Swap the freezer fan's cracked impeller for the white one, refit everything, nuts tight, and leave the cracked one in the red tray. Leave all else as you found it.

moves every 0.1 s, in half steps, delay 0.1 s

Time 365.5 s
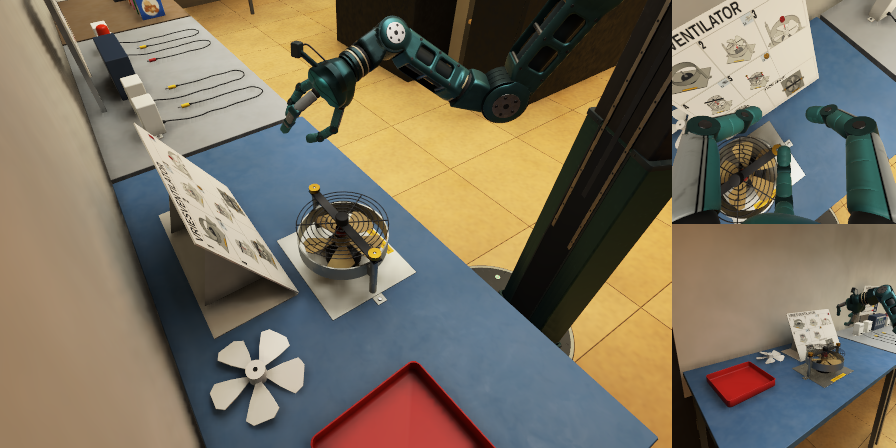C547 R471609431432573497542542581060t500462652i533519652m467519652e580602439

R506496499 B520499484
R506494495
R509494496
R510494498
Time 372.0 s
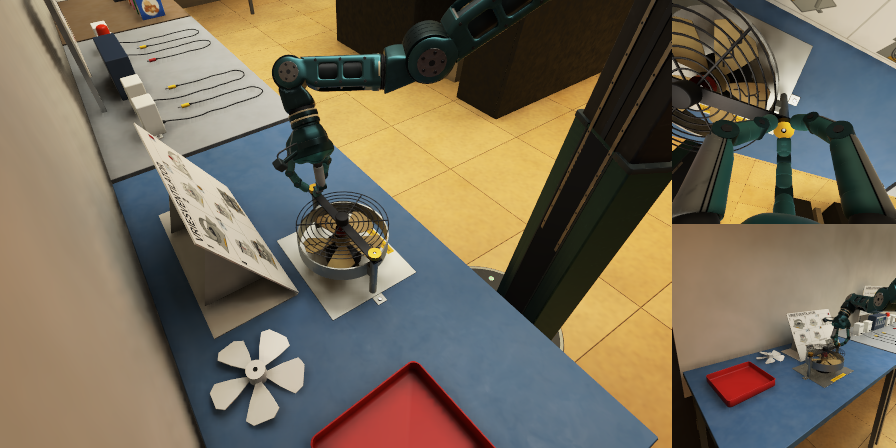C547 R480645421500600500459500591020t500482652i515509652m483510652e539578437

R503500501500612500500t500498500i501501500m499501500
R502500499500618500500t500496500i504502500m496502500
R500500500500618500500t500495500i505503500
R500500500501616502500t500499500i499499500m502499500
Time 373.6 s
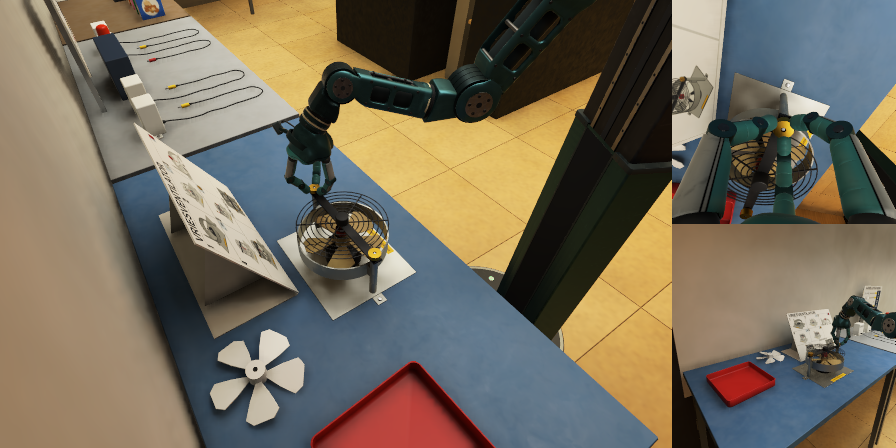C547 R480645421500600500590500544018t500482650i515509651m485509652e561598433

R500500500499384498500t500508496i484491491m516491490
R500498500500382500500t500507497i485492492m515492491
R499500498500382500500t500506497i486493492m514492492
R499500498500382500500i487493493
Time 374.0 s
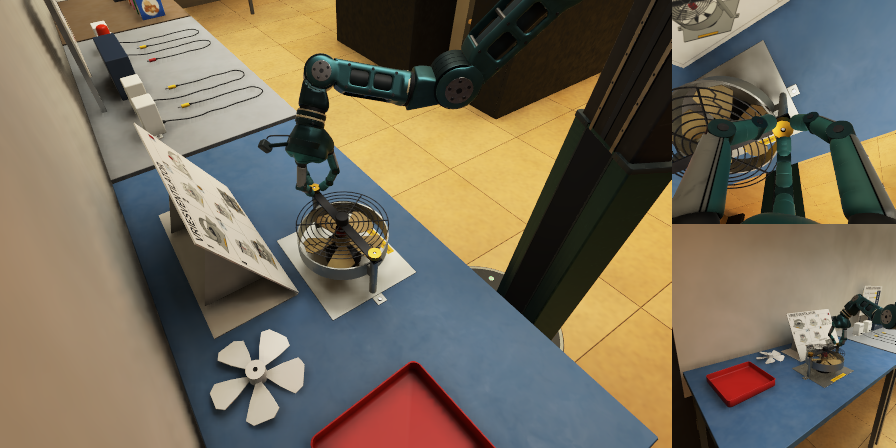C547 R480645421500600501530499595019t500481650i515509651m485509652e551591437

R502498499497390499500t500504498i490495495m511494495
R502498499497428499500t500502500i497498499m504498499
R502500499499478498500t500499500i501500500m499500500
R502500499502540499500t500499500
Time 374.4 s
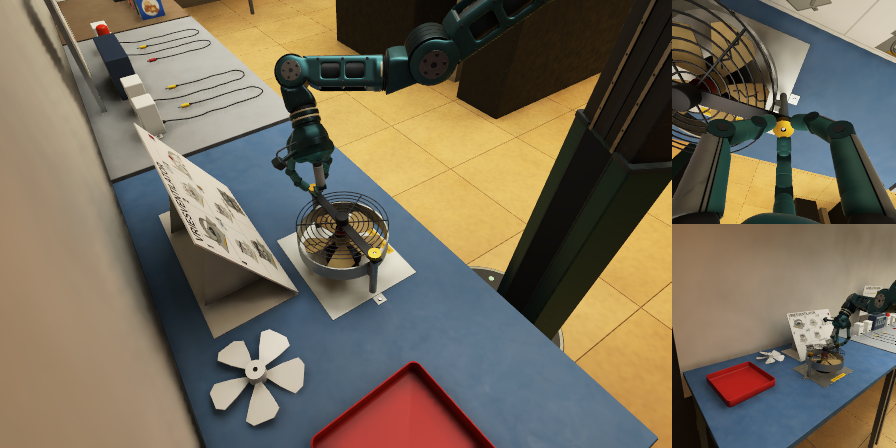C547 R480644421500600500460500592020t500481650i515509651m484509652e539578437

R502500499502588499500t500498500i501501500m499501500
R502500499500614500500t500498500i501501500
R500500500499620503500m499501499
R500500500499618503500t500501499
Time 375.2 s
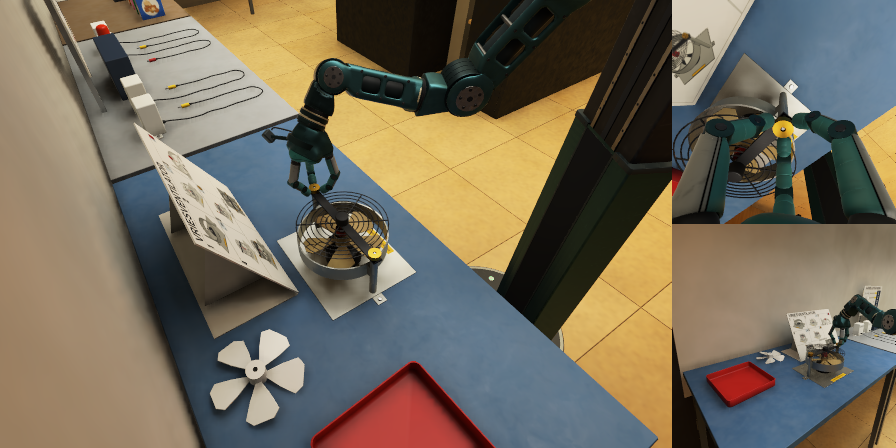C547 R480645421501600500579499561025t500478652i517510653m483510653e559596434

R499498498501524502500t500505500i499499499m503498499
R500502500502460499500t500505500m501500499
R500502500502412499500t500503498i493496496m506497497
R501502502500388500500t500506496i487493494m511494494
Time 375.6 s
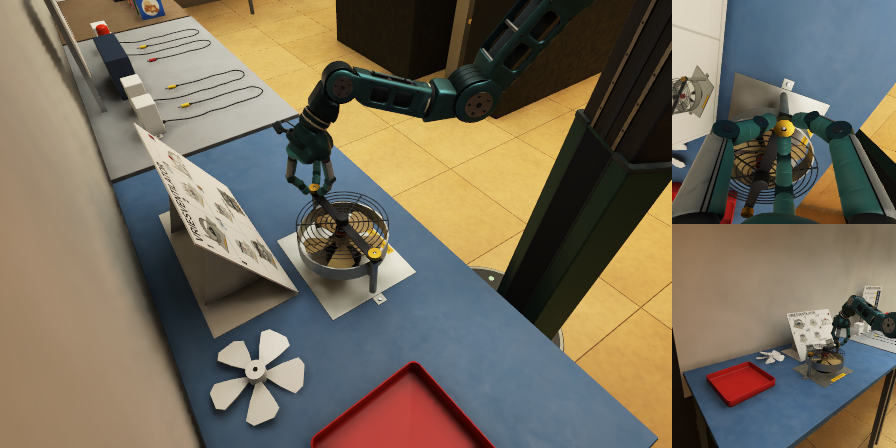C547 R480644421500600500590500544022t500481653i517510654m484509653e561597433

R501500502498382501500t500510495i483490492m516491492
R500500500497382499500t500511495m516491492
R500500500500384500500
R500500500500384500500
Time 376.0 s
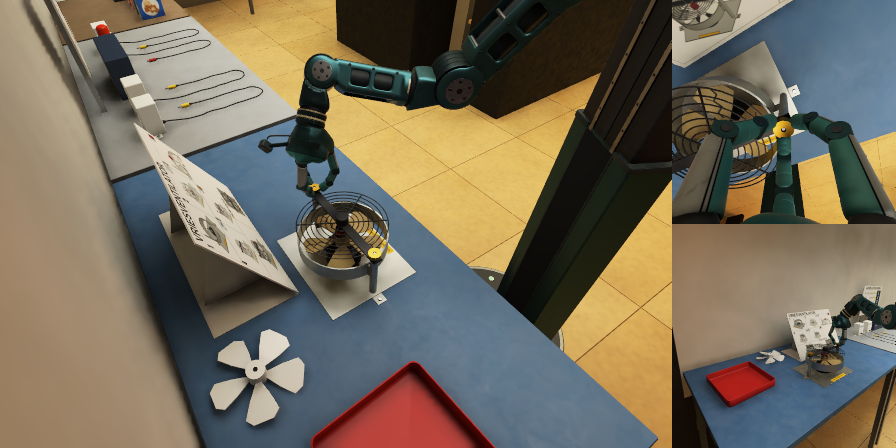C547 R480645421500600500530500595019t500481652i515509653m485509653e551591437

R500498500499390498500t500508496i488493494m512493494
R502498499499428498500t500503499i496498498m504498498
R500500500500478500500t500499500i501500500m499500500
R500500500500540500500t500498500i501501500
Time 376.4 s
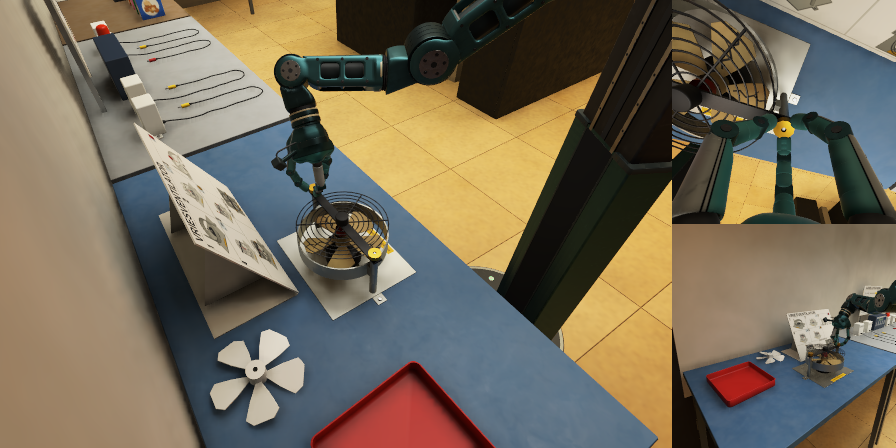C547 R480644421500600500460500592020t500481652i515509653m484509653e539578437

R501500502500588500500t500498500i502501500m499501500
R503500501500612500500t500498500i502501500m499501500
R502500499500618500500t500494500i506503500m495503500
R499500498500618500500t500494500m495503499
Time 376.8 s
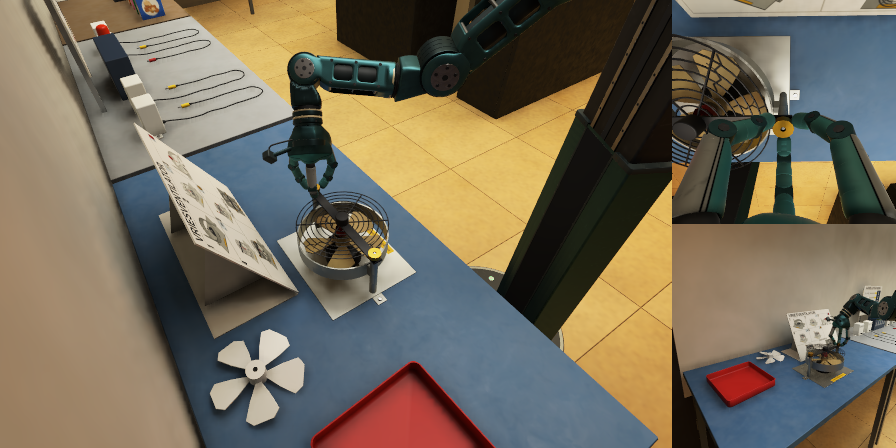C547 R480644421500600501507499600025t500479652i517510653m482510653e547587437

R499500498499616503500t500503500i495497499m504498499
R501500497501616502500t500504500i494497499
R502500499501610502500t500505500m504498500
R499500498501572502500t500505500i495497500m504498500
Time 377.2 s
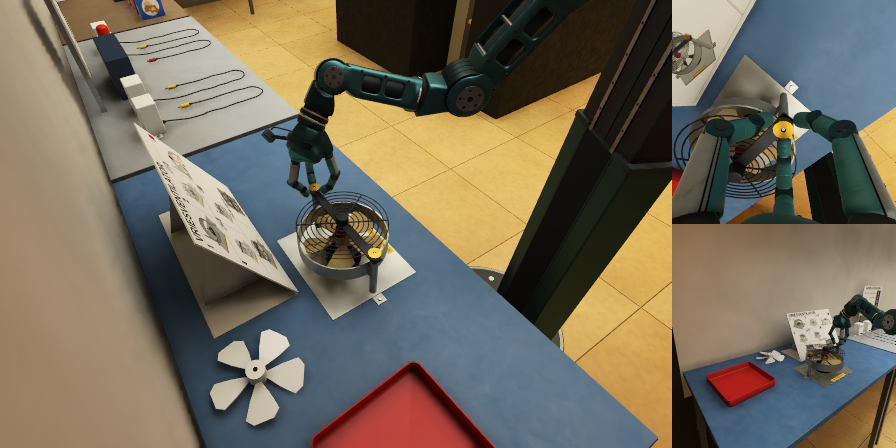C547 R480644421501600500579499561025t500478652i517510653m482510652e559596434

R499500498501530502500i499500500m499500500
R499500498500506500500t500505500
R500502500t500502499i494497497m504497498
Rt500505497i489494494m511494495
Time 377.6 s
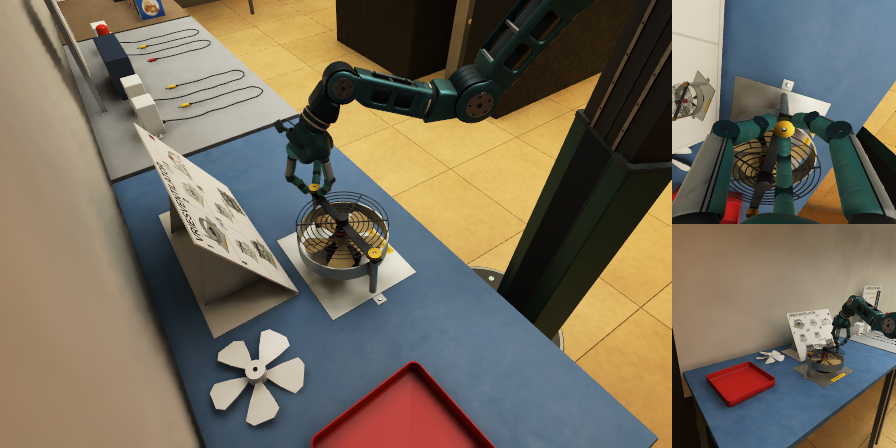C547 R480644421500600500595500532023t500481653i517510654m482510653e562598432

Rt500509495i484491491m516491492
R502500499500492500500t500506497i488493494m512494495
R502500499500454500500m511494495
R502500499502412499500
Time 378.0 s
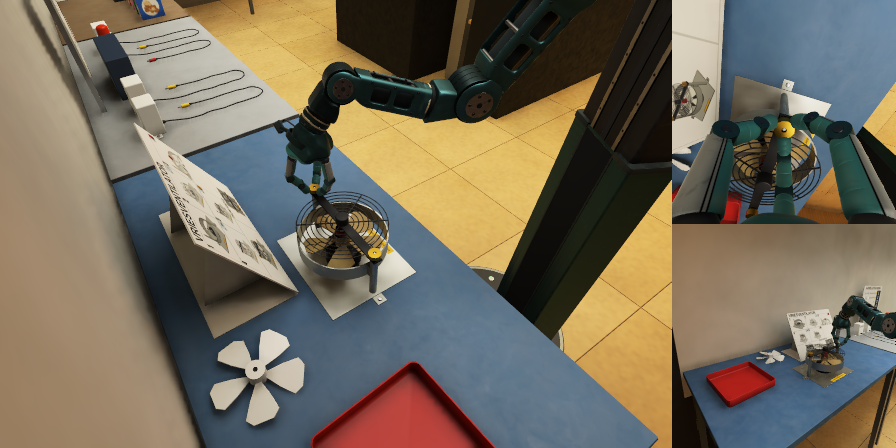C547 R480644421500600500594500534020t500482652i516509652m484509652e562598433

R502500499500388500500t500507497i488493494
R500500500499382498500t500508497i486493494m513493494
R500500500499382498500t500509496i485492493m514493493
R500500500500382500500i484492492m515492492
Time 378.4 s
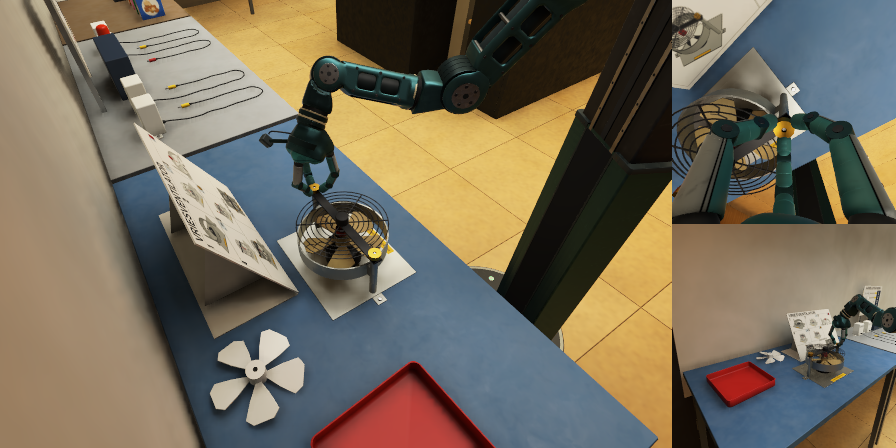C547 R480644421500600501549499587020t500482652i516509652m484509652e554593436

R501500502500384500500t500509496m515492492
R501500502499390498500t500507497i488494495m511494495
R500500500499428498500t500502499i496498498m504498498
R500500500499478498500t500499500i501500500m499500500
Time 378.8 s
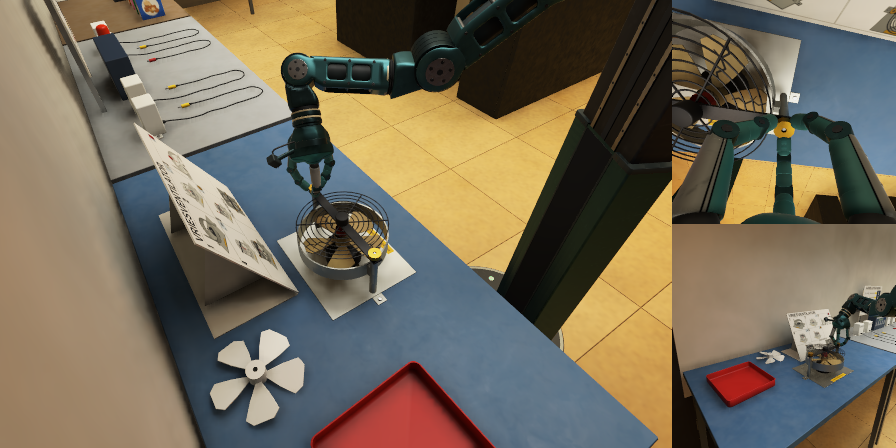C547 R480644421500600501470499595019t500482652i515509653m484509652e541581437

R501500502500540500500t500498500i501501500m499501500
R501500502501588502500t500498500i502501500m499501500
R503500501500614500500t500498500i502501500m498501500
R502500499498618501500t500495500i505503500m496502500
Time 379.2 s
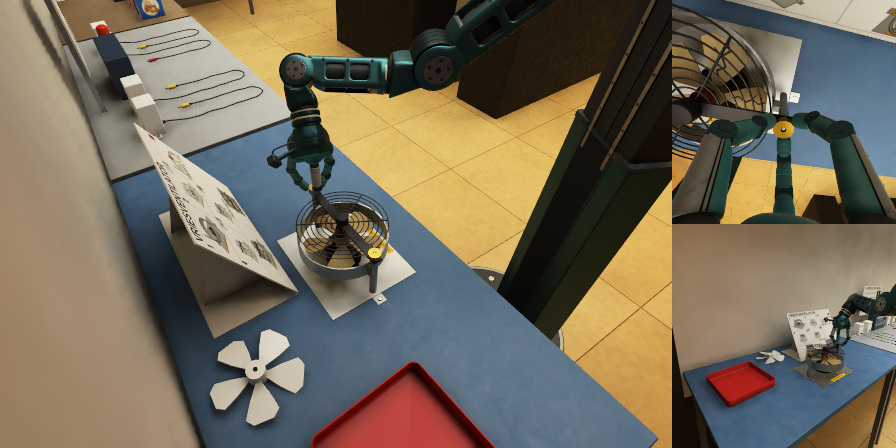C547 R480645421500600501487499599024t500480652i517510653m482510653e544584437

R499500498499618503500t500494500m496502500
R499500498501616502500t500499500i496498499m503498499
R499500498500616500500t500499501m505497500
R501500497500608500500i495497500m505497500
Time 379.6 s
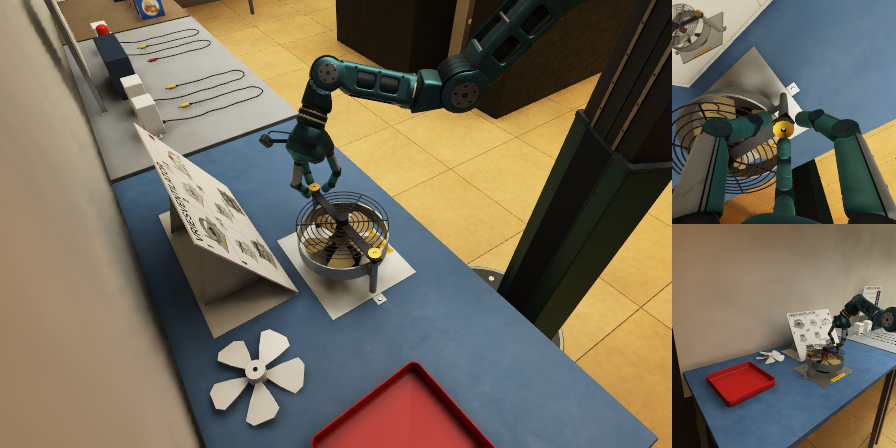C547 R480644421500600500565499576032t500474652i521512653m479512653e557595435

R499500498501572502500t500499500i496498500m504498500
R499500498501524502500t500503499i498499499m502499499
R502502499500460500500t500507497i493496496m507496496
R502502499500412500500t500510496i488493493m511493493
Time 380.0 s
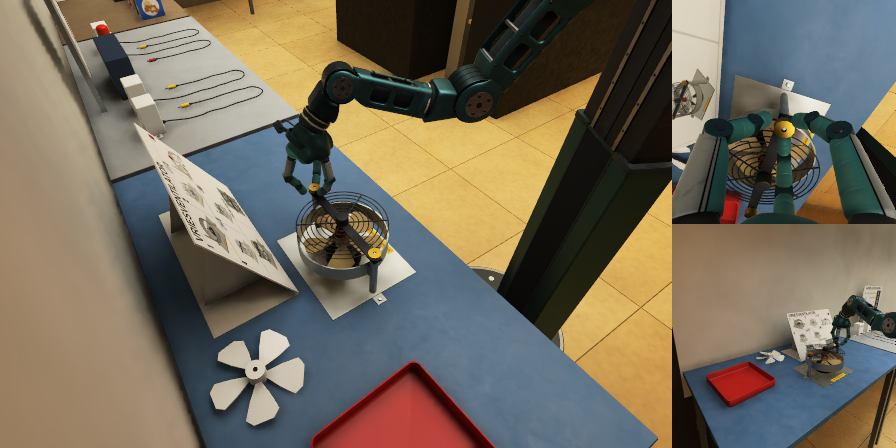C547 R480644421500600500594500535026t500475653i517510653m483510653e561598433

R500500500500388500500t500510496i486492492m513492493
R498498501500382500500
R498498501500382500500
R497498499500382500500
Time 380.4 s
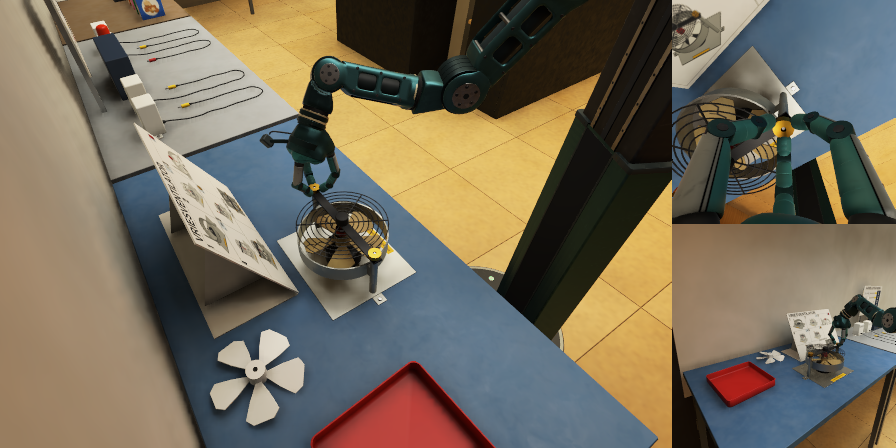C547 R481645421500600501549499587020t500480651i516509652m485508651e555593436

R497498499499384498500
R499498498499390498500t500505498i490494495m509495496
R499498498499428498500t500502500i497498499m503498499
R499498498500476500500t500499500i501500500m499500500
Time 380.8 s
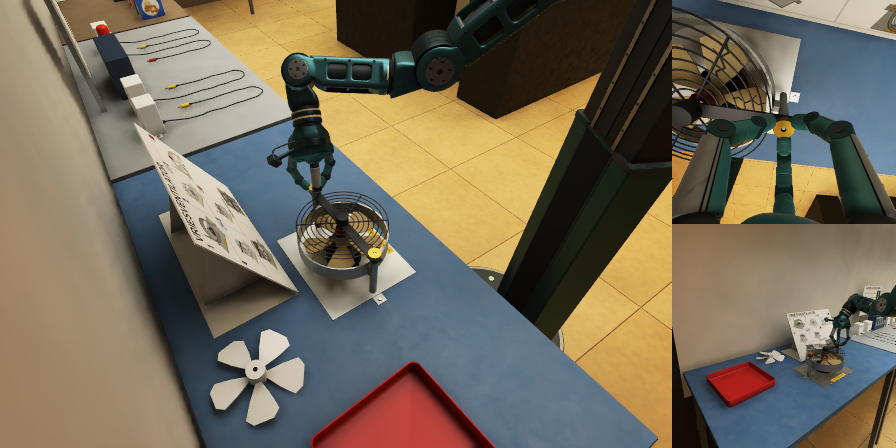C547 R480645421500600500470500595020t500480651i516509652m485509652e541581437

R499500498500540500500t500499500i501501500
R500500500500588500500t500498499i502501499m499500499
R503500501500612500500t500497500i502501500m499500499
R502500499500616500500t500499500i502501500
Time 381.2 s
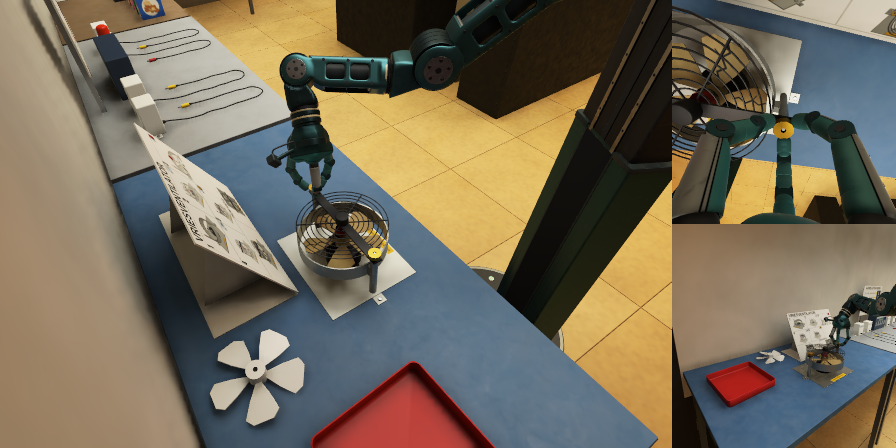C547 R480644421500600500487500599024t500479651i517510652m483510652e544584437

R502502499500618500500
R502502499500618500500t500499502i499499501m501500501
R502500499501616502500t500501502i497498501m502499501
R499500498501610502500t500502501m503498501
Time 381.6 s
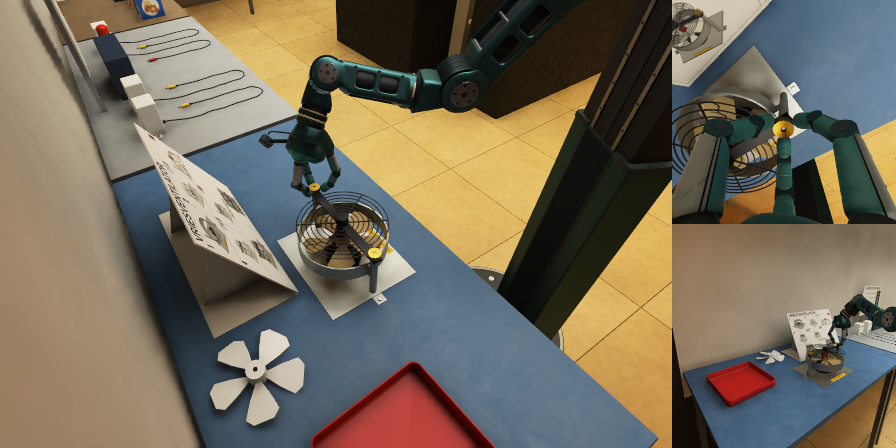C547 R480645421501600500565500576027t500477651i519511652m482510652e557595436

R499500498501572502500t500505500i495497500m504498500
R499500498500530500500t500506500i499499500m502499500
Rt500505500i499499499m500500499
R500502500t500502499i493496497m505497498
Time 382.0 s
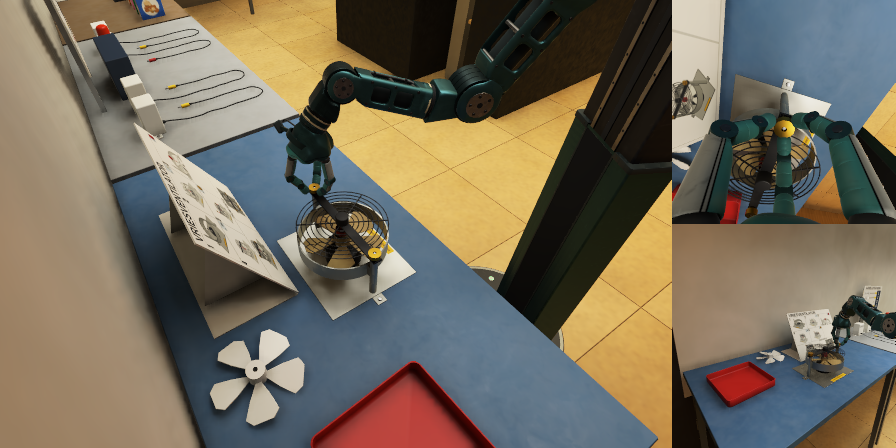C547 R480644421500600500594500533022t500480653i517510654m483510653e562598433

Rt500505497i487493494m511494495
Rt500509495i483490491m516491492
R502500499500492500500t500507497i488493494m512494495
R502500499500454500500t500506497m511494495
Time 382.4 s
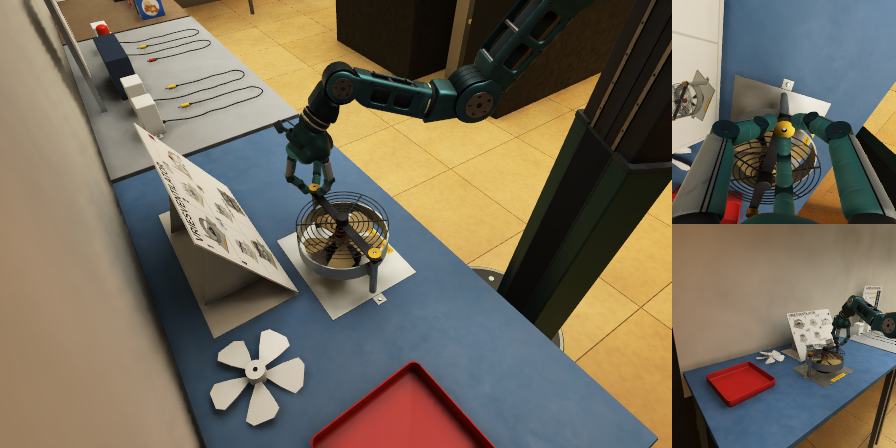C547 R480644421500600500594500533020t500482652i516509653m484509653e562598432

R500500500502412499500
R501500502500388500500
R501500502500384500500t500508496i487493493m512494494
R500500500500382500500t500509496i485492492m513493493
